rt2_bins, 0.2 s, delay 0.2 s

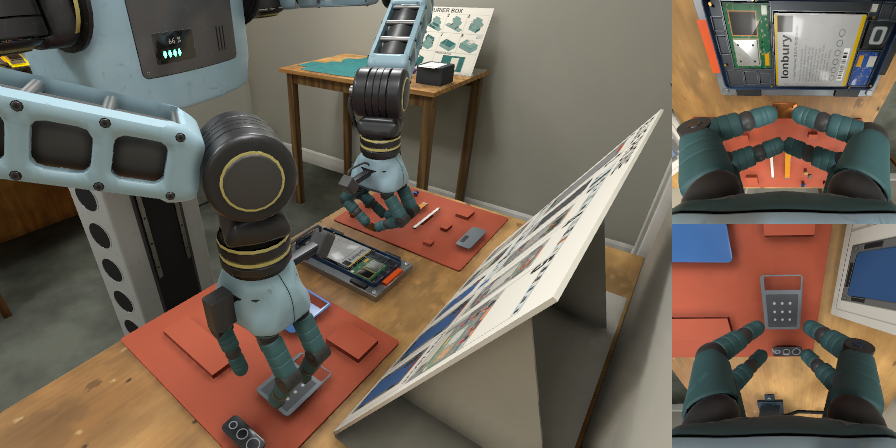R 428 -274 64, 0 0 -100, 97 -23 0, 39, tips 19 -28 131, 19 27 131, -19 27 131, -19 -28 131. L 406 58 43, 0 4 -100, -98 20 1, 11, tips 19 14 109, 19 -13 109, -19 -7 108, -19 7 108. Base. Camera 625 -497 405, -41 76 -51, 88 47 -2

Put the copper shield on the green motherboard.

0 128 128 128 128 128 128 167 128 128 128 128 128 128 128 128 128 128 128 128 129 123 118 128 128 128 255 128 128 128 128 128 128 128 128 128 128 128 128 128 128 128
